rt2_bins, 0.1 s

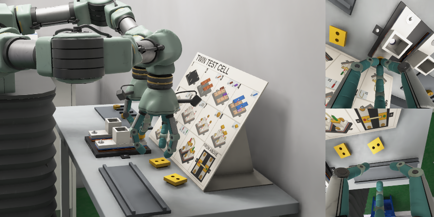R 411 -380 100, 0 1 -100, -61 -79 -1, 55, tips 0 -35 146, 31 17 147, -31 18 147. L 448 -126 66, 0 0 -100, -89 45 0, 6, tips 0 11 147, 11 -4 147, -10 -5 147. Base. Camera 10 -1537 535, 32 91 -27, 95 -32 4

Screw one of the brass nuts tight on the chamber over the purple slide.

0 128 128 128 128 128 128 156 128 128 128 128 128 128 128 128 128 128 128 132 128 128 128 227 128 128 128 127 128 128 128 128 128 128 128 128
